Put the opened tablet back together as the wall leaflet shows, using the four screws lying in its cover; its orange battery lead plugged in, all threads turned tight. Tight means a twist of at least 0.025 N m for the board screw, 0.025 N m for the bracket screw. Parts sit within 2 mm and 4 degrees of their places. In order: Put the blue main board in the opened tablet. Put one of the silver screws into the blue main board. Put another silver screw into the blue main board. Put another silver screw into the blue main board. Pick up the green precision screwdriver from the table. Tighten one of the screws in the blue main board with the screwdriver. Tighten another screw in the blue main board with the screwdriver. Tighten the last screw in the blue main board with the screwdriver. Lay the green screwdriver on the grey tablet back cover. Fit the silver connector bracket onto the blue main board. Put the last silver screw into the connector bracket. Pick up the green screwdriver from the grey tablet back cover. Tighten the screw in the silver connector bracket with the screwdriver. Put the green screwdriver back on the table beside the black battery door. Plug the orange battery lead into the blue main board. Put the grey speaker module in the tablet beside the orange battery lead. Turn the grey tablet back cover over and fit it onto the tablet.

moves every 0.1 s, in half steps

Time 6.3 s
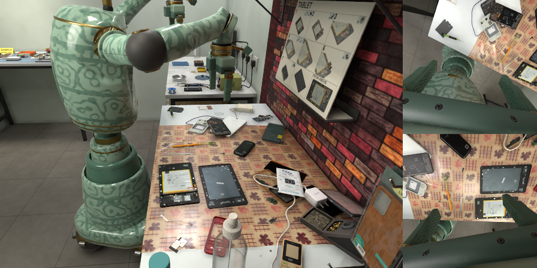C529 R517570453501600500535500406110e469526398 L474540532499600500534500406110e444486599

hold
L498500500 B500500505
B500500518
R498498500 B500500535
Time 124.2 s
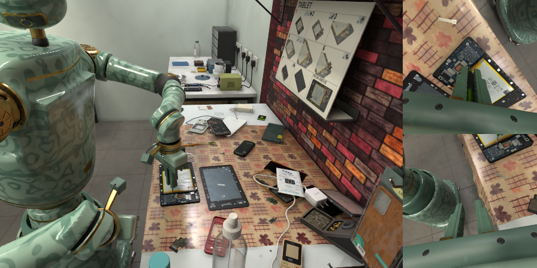C529 R455623360503573569600500495020e388590293 L478626398500600500442500582010e472571471

L501512504504618499500
L501512504502618502500
L501512504502618502500e488540498
L501512504502618500500
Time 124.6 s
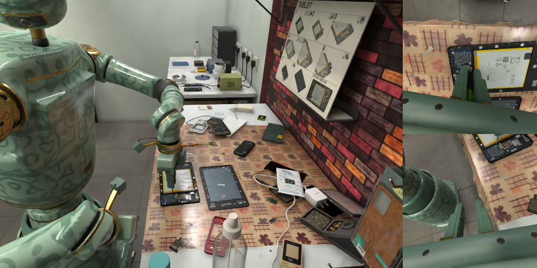C529 R455623360503573569600500495020e388590293 L478626399500600500524500597010e470576471

L500512502502620500500
L500512502502618500500
L500512502502618500500
L500514502502618502500
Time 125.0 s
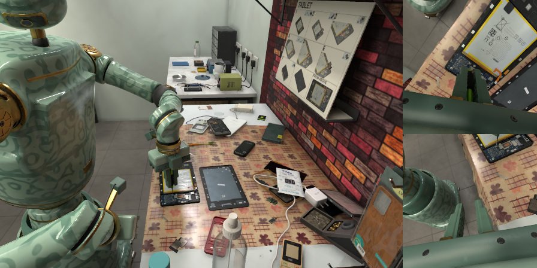C529 R455623360503573569600500495020e388590293 L478626399500600500589500546010e468581470

L500514502502618502500e481538493
L500514502502610502500e481538495
L500514502500570500500e486528498
L500514502500528500500
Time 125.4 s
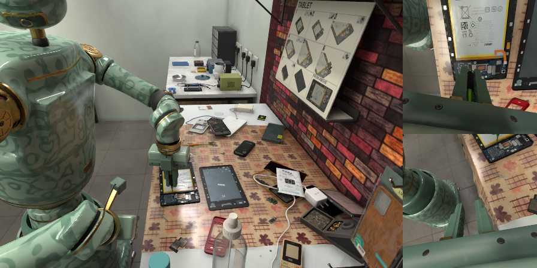C529 R455623360503573569600500495020e388590293 L478626399501600500599499486010e466586469

hold
hold
L498504502
L498496502500494502500
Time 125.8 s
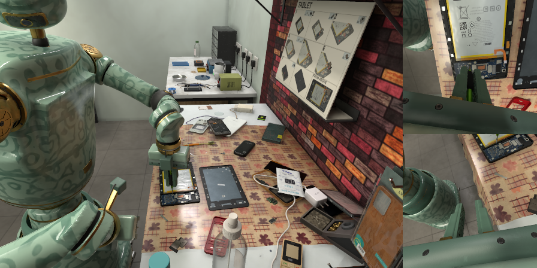C529 R455623360503573569600500495020e388590293 L478626399501600500599499485010e466586469

L500494500500456500500
L500494500500416500500
L500496500498394498500
L500498500498390498500e509478507
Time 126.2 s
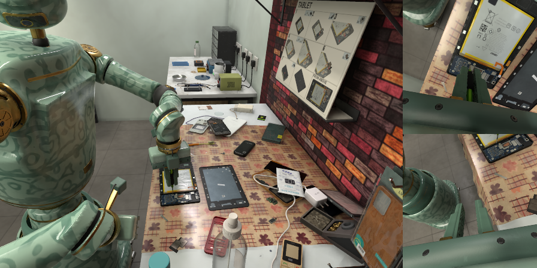C529 R455623360503573569600500495020e388590293 L478625399501600500590500544010e468581470

L498498500498392500500
L498500500498392500500
L500500500500390500500
L500498500500392498500
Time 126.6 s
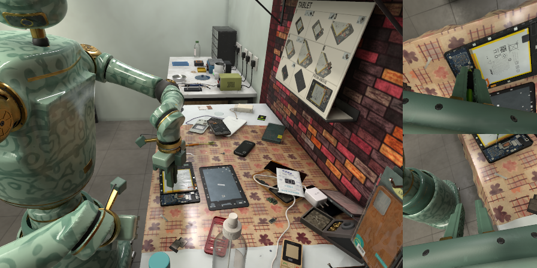C529 R455623360503573569600500495020e388590293 L478625399500600500532500595010e470576471

L500498500498390498500e509478503
L500498500498390500500
L500500500498392500500
L500498500500390500500
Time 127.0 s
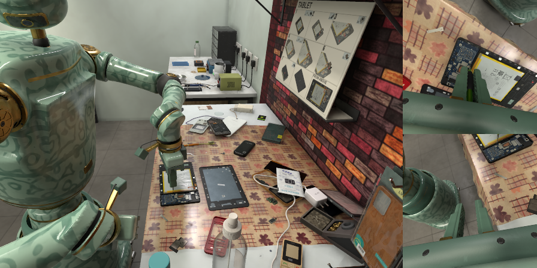C529 R455623360503573569600500495020e388590293 L478625399500600500455500589010e472571471

L498498502500390500500
L498498500498392498500
L500500500498390498500
L500500500498390500500e504478499
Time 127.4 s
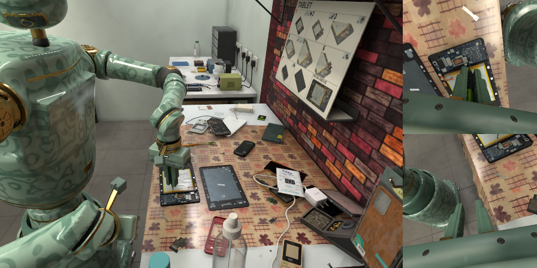C529 R455623360503573569600500495020e388590293 L479625399501600500405501530010e473564471

L500498500498390500500
L498498500500390500500
L498498500500390500500
L500498500498392500500
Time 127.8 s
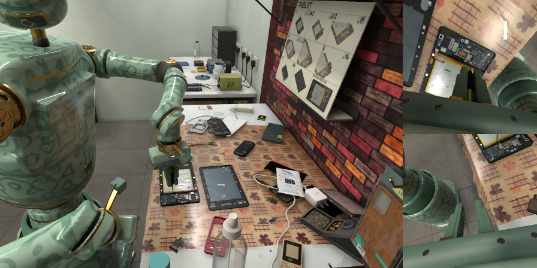C529 R455623360503573569600500495020e388590293 L478625399500600500412500453010e474558471

L500498500498390498500
L498498500498398498500
L498498500500436500500
hold
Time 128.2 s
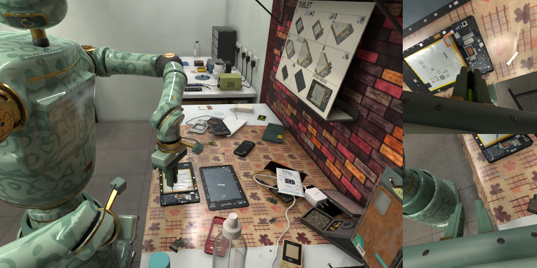C529 R455623360503573569600500495020e388590293 L478625399500600501453500412010e474553470

L500500500500496500500
hold
hold
L498502500
L498504500
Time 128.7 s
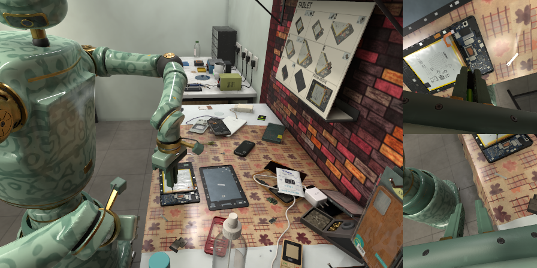C529 R455623360503573569600500495020e388590293 L478626399500600500453500412010e474553469

L498510500
L498514500500508500500
L498512500500544500500
L498512500500586502500
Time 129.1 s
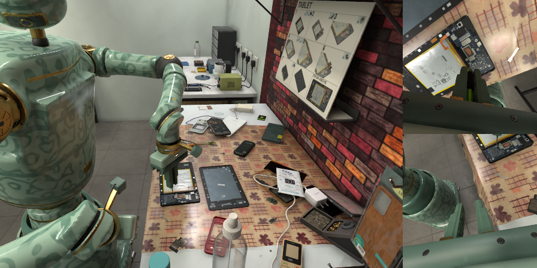C529 R455623360503573569600500495020e388590293 L478626399501600500436501423010e474554469

L498512500500608502500
L498512500502614502500e497546507
L498512500502614502500
L498512500502612502500
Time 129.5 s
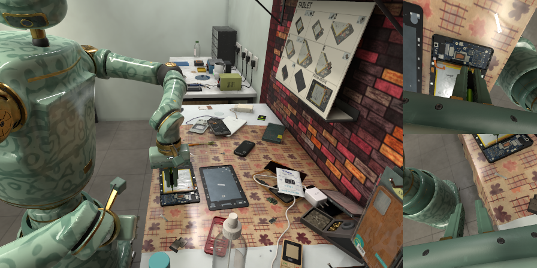C529 R455623360503573569600500495020e388590293 L478626399501600500400501493010e474561471

L498512500500612502500
L498512502500614502500
L498512502502614502500
L498512500502614502500
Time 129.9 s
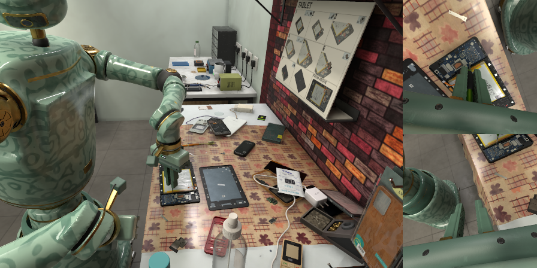C529 R455623360503573569600500495020e388590293 L478626399501600500426500568010e473567471

L498512500502612502500
L498512502502612502500
L498512502502614502500
L498512502500612502500
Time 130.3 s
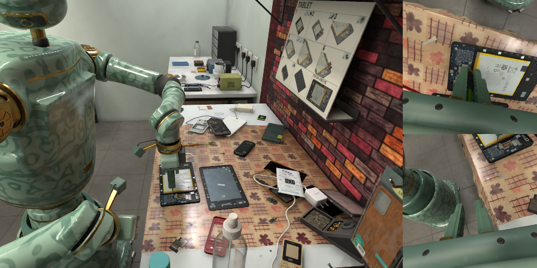C529 R455623360503573569600500495020e388590293 L478626399501600500498500600010e472572471

L498512502500612502500e488540500
L498514502502612502500e485540496
L498514500502614502500
L498514500502614502500
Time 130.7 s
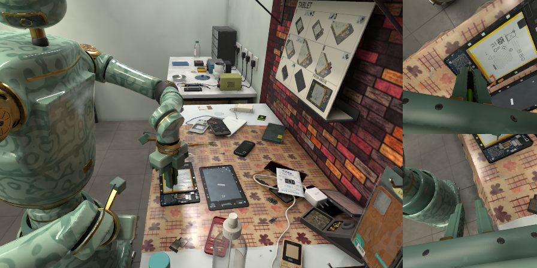C529 R455623360503573569600500495020e388590293 L478626399500600500570500571010e470577471

L498514502502614502500
L498514502502614502500
L498514502502612502500
L498514502502606502500e483536495
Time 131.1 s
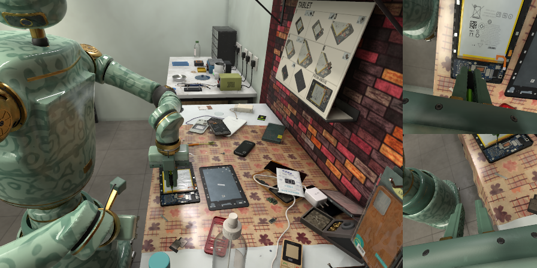C529 R455623360503573569600500495020e388590293 L478626399501600500600499498010e468582470

L498514502500568502500
L498514502500526502500
hold
L498514502502502502500
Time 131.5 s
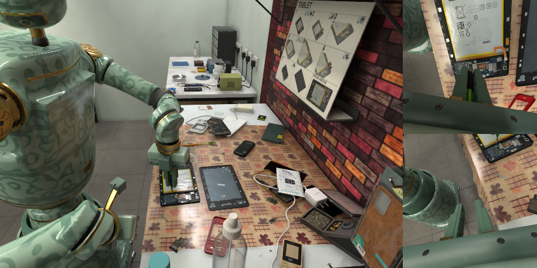C529 R455623360503573569600500495020e388590293 L478626399501600499598499478010e467584469

hold
hold
L498504502
L498496502500494502500
L498494502500462502500
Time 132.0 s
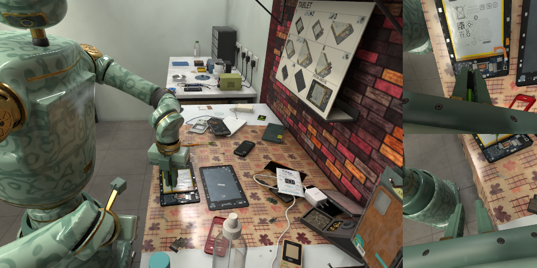C529 R455623360503573569600500495020e388590293 L478626399500600500598500479010e467584469

L500494500500428500500
L500496500500412498500
L500498500498408498500
L500498500498406498500
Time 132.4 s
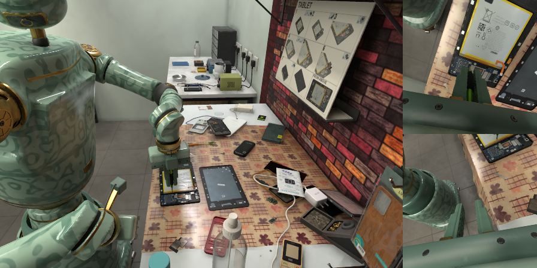C529 R455623360503573569600500495020e388590293 L478625399500600500593500537010e469579470

L498500500498406500500e507484503
L500498500500406500500
L500500500500412500500
L500498500500444498500
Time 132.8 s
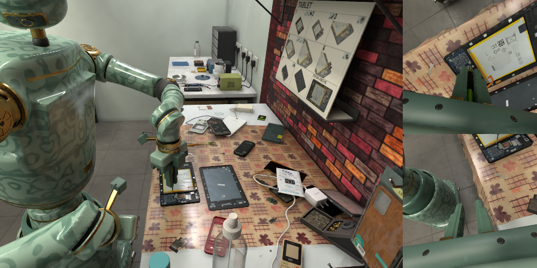C529 R455623360503573569600500495020e388590293 L478625399500600500550500586010e471574471

hold
hold
hold
L498502500
L498506500
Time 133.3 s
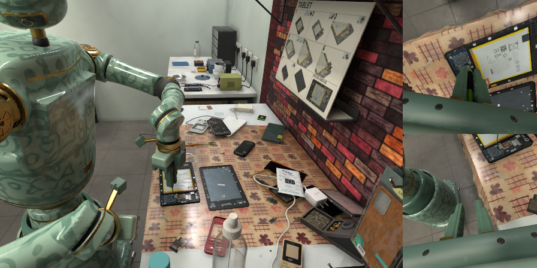C529 R455623360503573569600500495020e388590293 L478625399500600500542499591010e471574471

L500514500
L500518500500506500500
L500518500500542500500
L500518500500580502500
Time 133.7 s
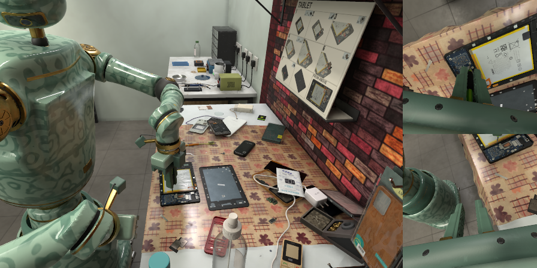C529 R455623360503573569600500495020e388590293 L478626399501600500552499585010e470575471

L500518502501600504500
L498518502502604502500e486540498
L498518502502606502500
L498518502502606502500
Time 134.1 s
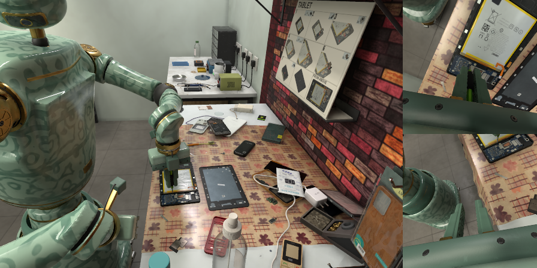C529 R455623360503573569600500495020e388590293 L478626398501600500596499529010e469580470

L498518502503604504500
L498518502502598502500
L499518504502564502500
hold
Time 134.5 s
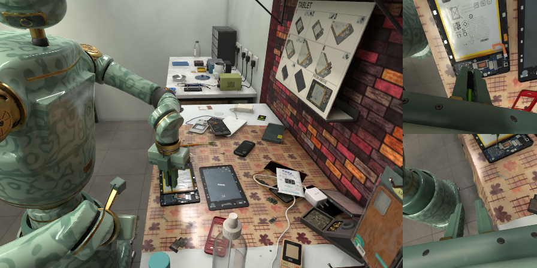C529 R455623360503573569600500495020e388590293 L478626398501600500594499467010e467583469

hold
hold
L499506504
L499496504500494502500
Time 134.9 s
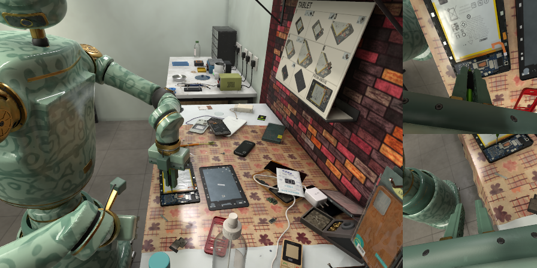C529 R455623359503573569600500495020e388590293 L478626398500600500594499465010e467584469

L498494502500454502500
L498494500500410500500e509478503
L500496500500386498500
L500498500498382498500
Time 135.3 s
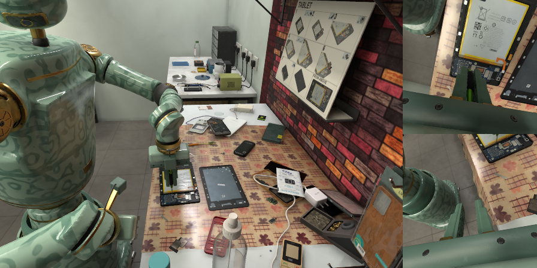C529 R455623360503573569600500495020e388590293 L478625399500600500596500528010e469579470

L500498500498382498500
L500498500498382500500
L500498500498382500500
L500500500500380500500e508476501
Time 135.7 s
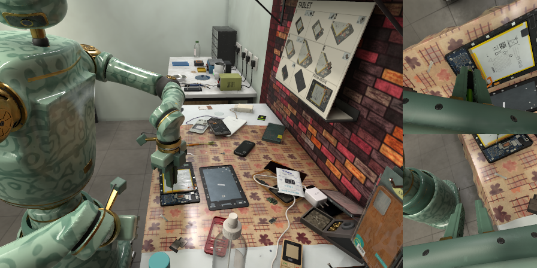C529 R455623360503573569600500495020e388590293 L478625399500600500541500591010e471573471

L498500500500382500500
L498498500500382498500
L500498500498382498500
L500498500498382498500
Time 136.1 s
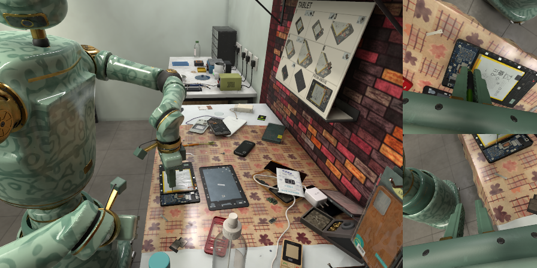C529 R455623360503573569600500495020e388590292 L478625399500600500458500591010e473567471

L500498502498384500500
L500498500498382500500
L498500500498382500500
L498500500500384500500
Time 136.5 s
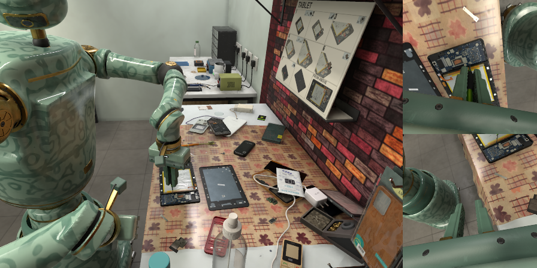C529 R455623360503573569600500495020e388590292 L478625399500600500404500527010e474560471

L500498500500382500500
L500498500498382500500e501474496
L498498500498384498500
L498498502498382498500
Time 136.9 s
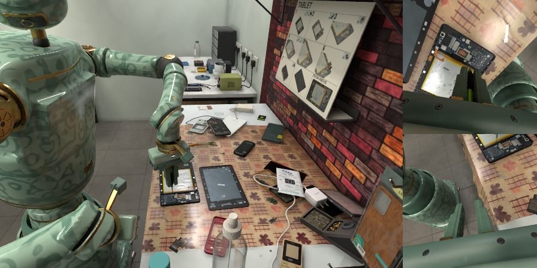C529 R455623360503573569600500495020e388590292 L478625399501600500416500446010e474554470

L500498500498382500500
L500498500498382500500
L500498500498384500500
L498498500498390500500
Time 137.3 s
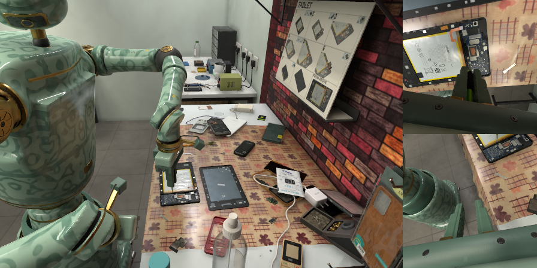C529 R455623360503573569600500495020e388590292 L478625399500600500486500401010e474547468

L498498500500430500500
L498498500500472500500
hold
hold
L500500500
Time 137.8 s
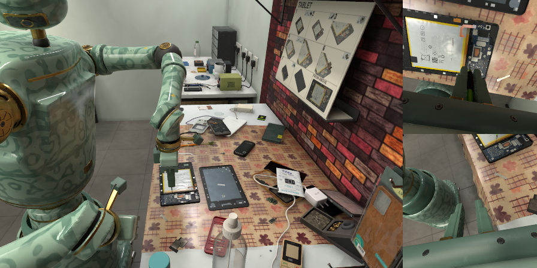C529 R455623360503573569600500495020e388590292 L478625399500600500508500400010e473544467

L500502500
L500506502
L500506502
L500504502
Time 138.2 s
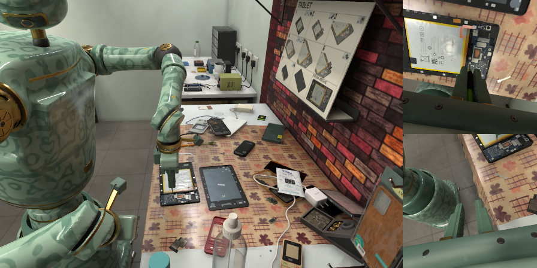C529 R455623360503573569600500495020e388590292 L478626399500600500508500400010e473545467

hold
L500500500
hold
hold
L500502500
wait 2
L498508500
L498512502500508500500
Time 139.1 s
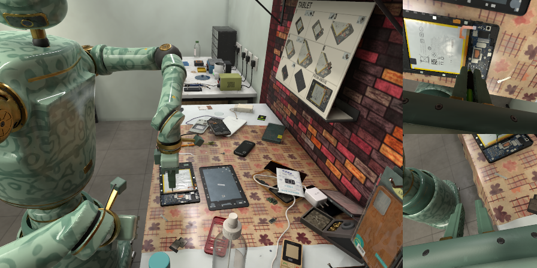C529 R455623360503573569600500495020e388590293 L478626399500600500508500400010e473545467

L498512502500548500500
L498512502502592500500
L498514502502614502500
L498514502502616502500
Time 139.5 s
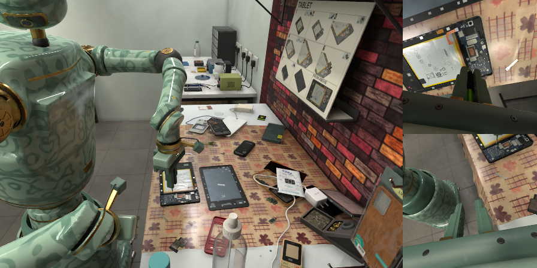C529 R455623360503573569600500495020e388590293 L478626399500600500455500410010e474549469

L500514502502618502500
L500514502502618500500
L500514502502620500500
L500514502502620500500
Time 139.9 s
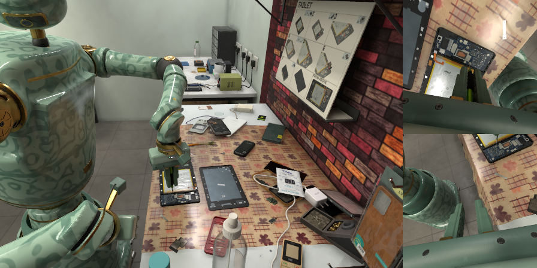C529 R455623360503573569600500495020e388590293 L478626399500600500403500474010e474556470

L500514502502620502500
L500514502502620502500
L500514502502620500500
L500514502502620500500
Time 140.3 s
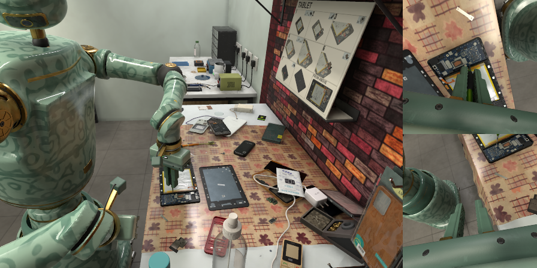C529 R455623360503573569600500495020e388590293 L478626399500600500418500557010e474562471

L498514502502618502500
L498514502502618502500
L498514502502618502500
L500514502502620502500
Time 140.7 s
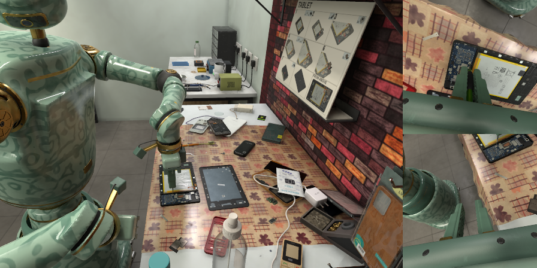C529 R455623360503573569600500495020e388590293 L478626399500600500488500599010e473568471

L500514502500620502500
L498514502500618502500
L498516502502620502500
L498516500502620502500
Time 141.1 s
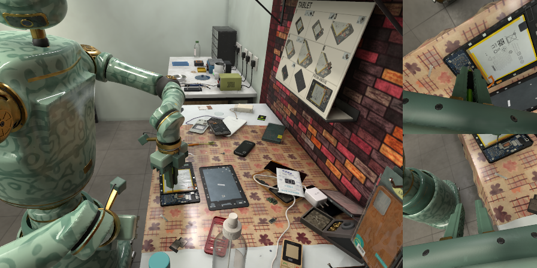C529 R455623360503573569600500495020e388590293 L478626399501600500567500574010e471573471

L498516502502618502500e485542496
L498516502502612502500
L498516502500572502500
L498516502500530502500
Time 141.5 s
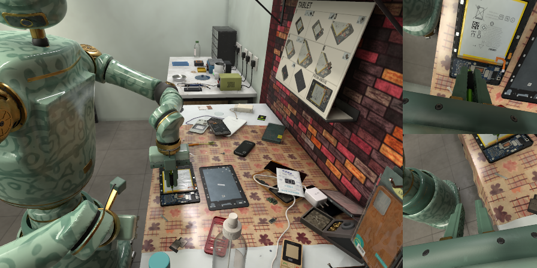C529 R455623360503573569600500495020e388590293 L478626399501600500599499511010e469579471

hold
hold
L498504502
L498496502502492502500
